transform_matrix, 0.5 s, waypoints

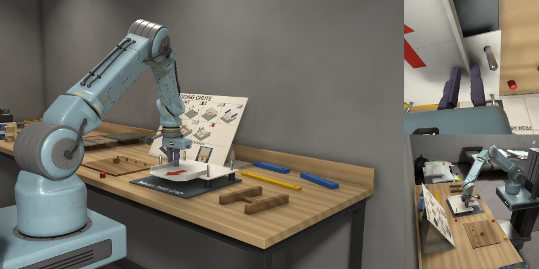R 589 201 56, -1 -1 -100, -5 100 -1, 18. Base. Camera -348 -861 379, 71 69 -16, 70 -71 1
matrix: -0.999 -0.054 -0.007 0.589 -0.054 0.998 -0.011 0.201 0.007 -0.011 -1.000 0.056; gripper: 0.018
base: 0.000 0.000 0.000

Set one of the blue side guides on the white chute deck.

matrix: -0.903 -0.421 0.083 0.631 -0.426 0.904 -0.046 0.144 -0.056 -0.077 -0.995 0.103; gripper: 0.040
